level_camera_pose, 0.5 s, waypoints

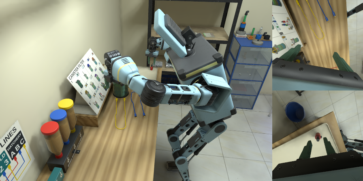R 142 901 1726, 0 100 0, 93 0 -37, 40. L -123 695 993, 0 100 0, 79 0 -62, 110. Base. Camera 977, 0 57 82, 100 0 0
R536725681500600500593500463040 L469674498500600500579500438110 B500500500

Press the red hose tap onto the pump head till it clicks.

R536732681500600500593500463040
